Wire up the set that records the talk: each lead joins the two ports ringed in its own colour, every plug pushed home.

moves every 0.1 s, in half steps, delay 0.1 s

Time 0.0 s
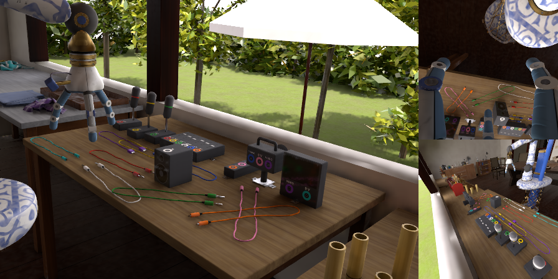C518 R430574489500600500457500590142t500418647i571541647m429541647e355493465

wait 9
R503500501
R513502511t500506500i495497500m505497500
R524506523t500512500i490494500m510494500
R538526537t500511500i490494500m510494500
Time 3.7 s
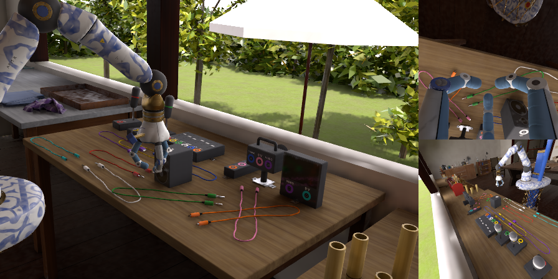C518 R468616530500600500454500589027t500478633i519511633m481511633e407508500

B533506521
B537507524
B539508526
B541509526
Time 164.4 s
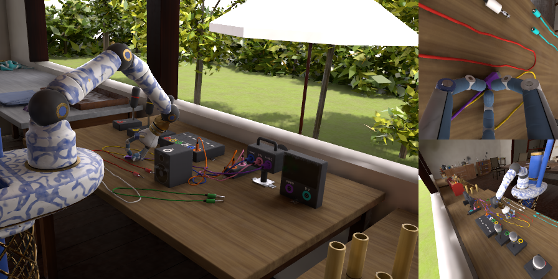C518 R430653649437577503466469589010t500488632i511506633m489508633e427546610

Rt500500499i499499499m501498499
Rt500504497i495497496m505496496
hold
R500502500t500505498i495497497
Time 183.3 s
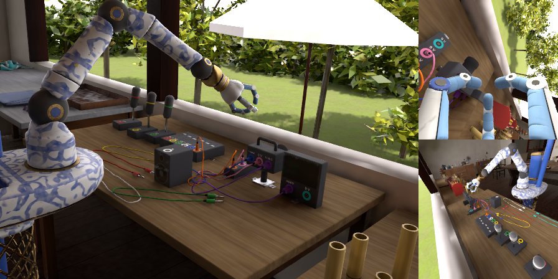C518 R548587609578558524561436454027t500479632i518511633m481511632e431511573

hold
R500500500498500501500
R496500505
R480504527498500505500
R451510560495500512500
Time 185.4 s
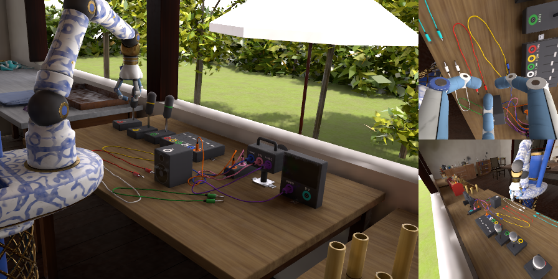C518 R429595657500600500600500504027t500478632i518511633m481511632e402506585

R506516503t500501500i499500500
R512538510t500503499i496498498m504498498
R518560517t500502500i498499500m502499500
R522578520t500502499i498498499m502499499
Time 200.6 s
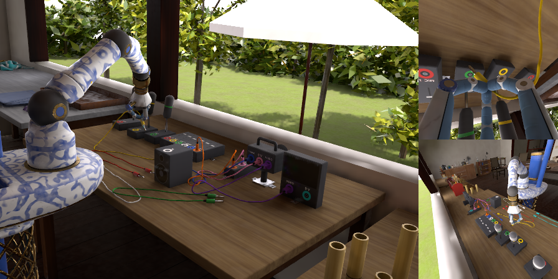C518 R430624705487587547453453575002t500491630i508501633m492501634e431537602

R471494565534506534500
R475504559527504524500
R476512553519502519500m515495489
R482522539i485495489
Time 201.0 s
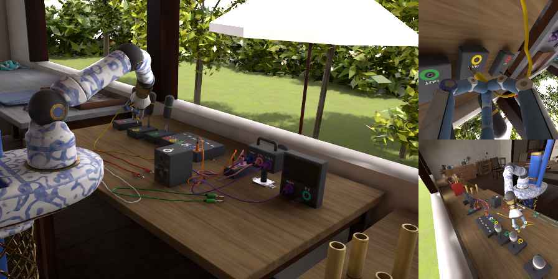C518 R423623720472570565469429563001t500491630i508501634m492502634e438550604

R489528522505500504500
R494520510
Rt500505497
hold
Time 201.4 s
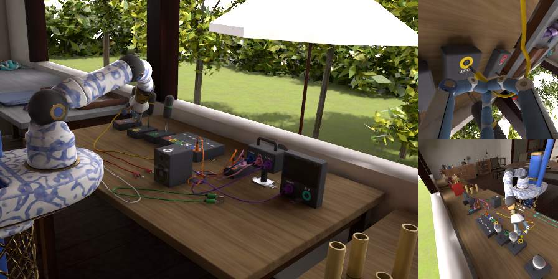C518 R421627724470567567472426561001t500491630i508501634m492502634e437555606

hold
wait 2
R499502498505500502500
R501502497508500502500
hold
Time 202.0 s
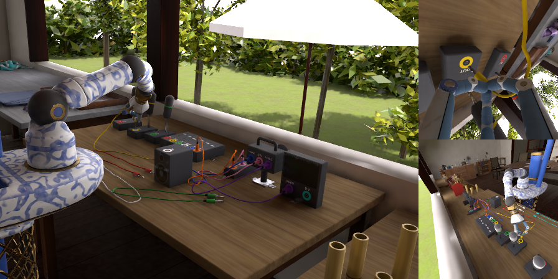C518 R421628724469565569472424559001t500491630i508502634m492502634e439556605

hold
hold
R500500500
hold
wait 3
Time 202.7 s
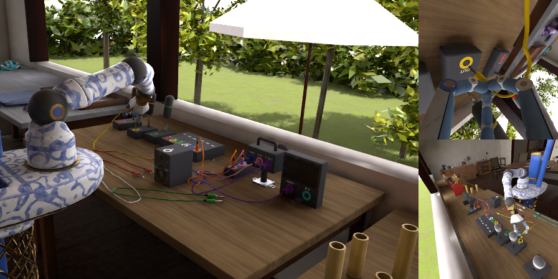C518 R421628724469564570473424558001t500491630i508502634m492502634e440556605

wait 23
R499504498
R497508495
R499510494
R501508497
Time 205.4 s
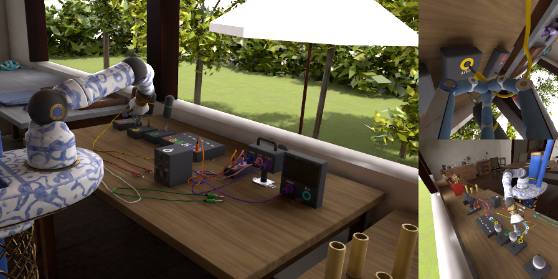C518 R421629723469564570473424558001t500491630i508502634m492502634e440557605

R498506501
R499504503
R500504504
R500504504
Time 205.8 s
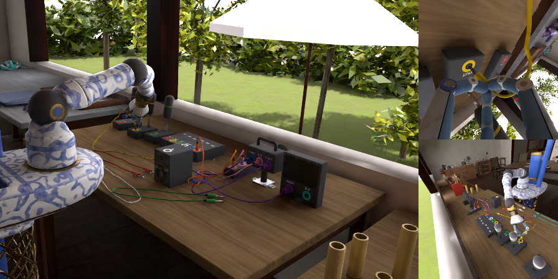C518 R421630724469564570473424558001t500491630i508502634m492502634e440558605

R501506502
R501508497
R501510497
R499510498
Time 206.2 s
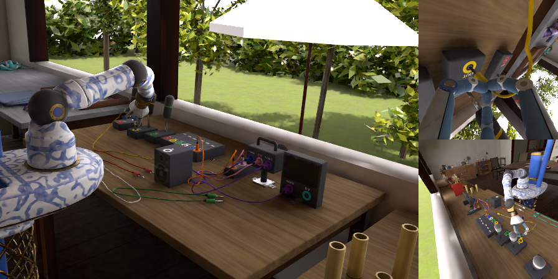C518 R421632724469564570473424558001t500491630i508502634m492502634e440560605

R499506498
Rm515494489
hold
R500502500
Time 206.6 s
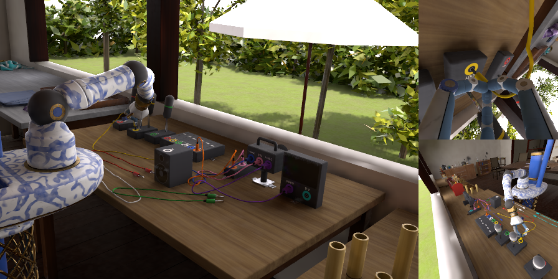C518 R421633724469564570473423558001t500492630i508502634m492502634e440560605

hold
R500504500494500497500
R498504501486500496500
R499504503480500493500
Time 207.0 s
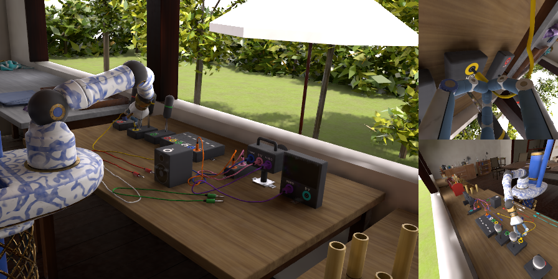C518 R421633724470567568472426560001t500492631i508502634m492502634e438559607

R500504504476500488500
R499504503473500487500
R499506503474500489500
R499508503478502489500
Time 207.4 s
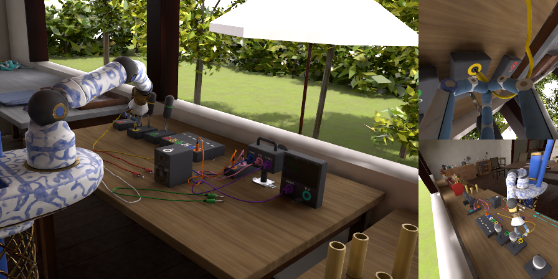C518 R421634724475580555466440572001t500492631i508502634m492502634e426559614

R498508501482502492500
R498514501488500495500i485494489
R500520500
R501526497
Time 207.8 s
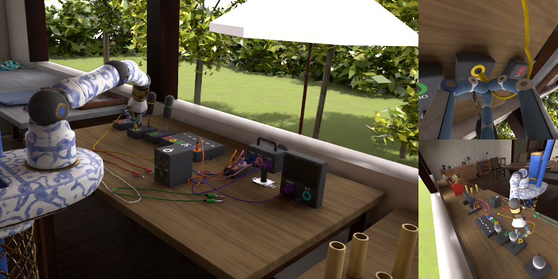C518 R421635724479586547464449578001t500492631i508502634m492502634e421563617

R499534498
R497540499
R498542501
R497538499
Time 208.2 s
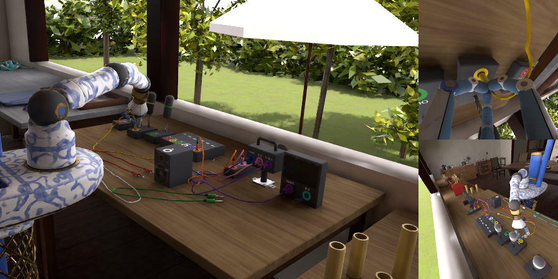C518 R421639724480586547464449578002t500492630i509502633m491502634e421565618

R497548499
R497554499
R496560502
hold
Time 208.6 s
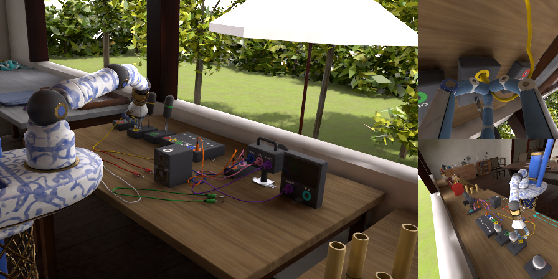C518 R422640724480585548464448577002t500494628i509505631m491505632e421566618

R502508508498500501500t500500502i487493495m513493495
Rt500497503i490494498m510494498
R501512506
Rt500501500i488497495m510496495
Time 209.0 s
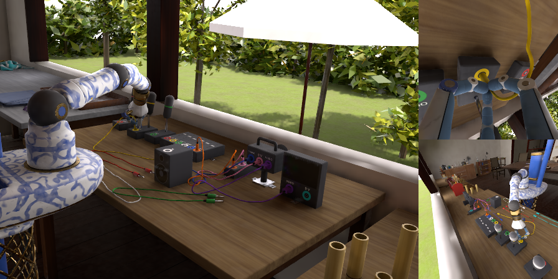C518 R422639725479585548465448578002t500491630i510502633m492502633e422565618

Ri488496494m511496494
Rt500503499i487496493m511496493
R501514502t500504499i486496493m512496493
R501512502i485495492m513495492
R500510500
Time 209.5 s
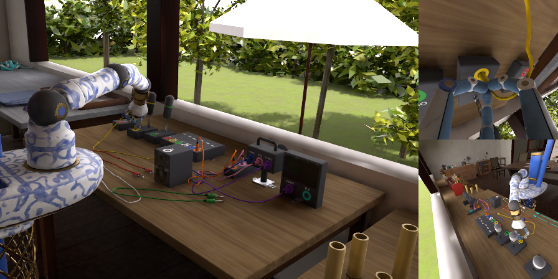C518 R422639725479585548465448578002t500491630i510502633m492502633e422564617

R500508500t500505497i484494490m514494490
R500508500
R500506500
R500504500
R500502500
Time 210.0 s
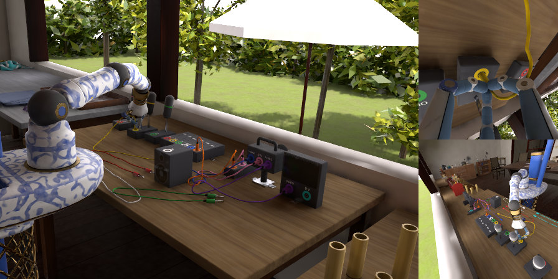C518 R422639724479585548465448578002t500491631i509502634m492502634e422564617

R500504500
R500508500
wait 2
R500502500i485495490m514495490
R500498500t500503498i487496492m512496492
R500492500t500502499i488497493m511497493
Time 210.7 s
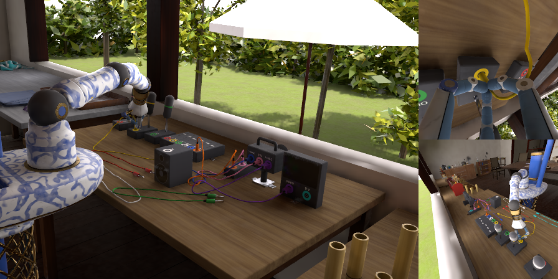C518 R422639724479585548465448578002t500491631i509502634m492502634e422563617

R500488500t500501500i490498495m509498495
Rt500500501i492499496m508499496
Rt500501499m508499495
R502494499t500501499i491499495m508499495
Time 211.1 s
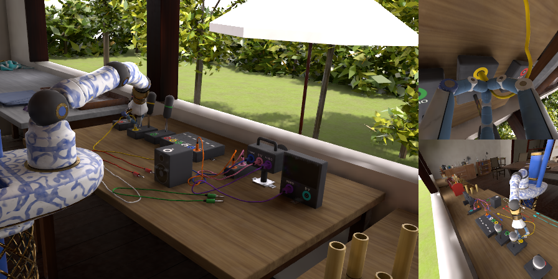C518 R421637724479586548465448578002t500490632i509501635m492501634e422563617

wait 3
Ri492499496m507499496
Rt500499500i495501496m504501497
Rt500496501i501504497m498504498
Rt500494501i505506498m494507498
Ri505507498m493507499
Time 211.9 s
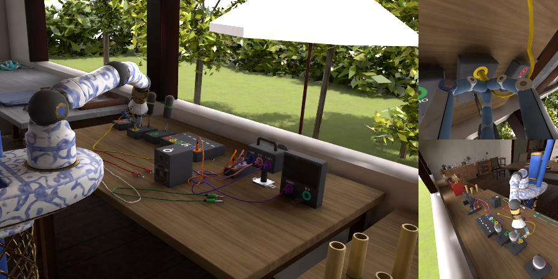C518 R422637724479585548465448578005t500488632i510502633m492503633e422562617

Ri504507499
Ri503505499m498502500
Ri501501500
R499498498t500497500i503501501m498501500
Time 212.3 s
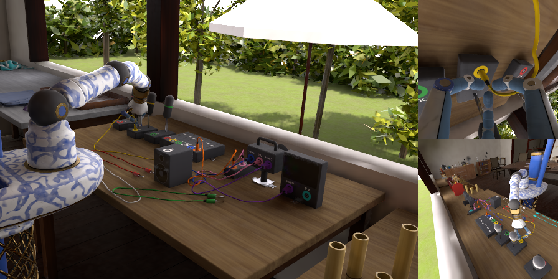C518 R422637724479585548465448578017t500484633i514509632m486508633e422562617

R502484492t500494500i506503501m495502500
R508470482t500495500i506503501
R517462464499498494500i505503500
R524464447496496488500i501500500
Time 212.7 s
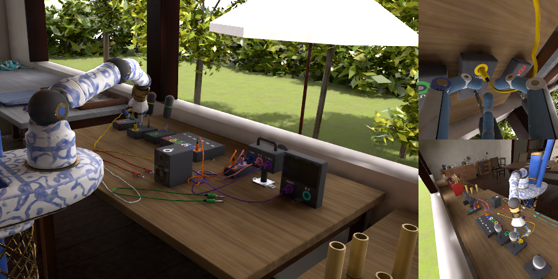C518 R423633721480586548464448578027t500479633i519511633m482510633e425553613

R531472431491492482500i499499500
R537482421485488476500
R541490412479484470500
R543496407475480466500
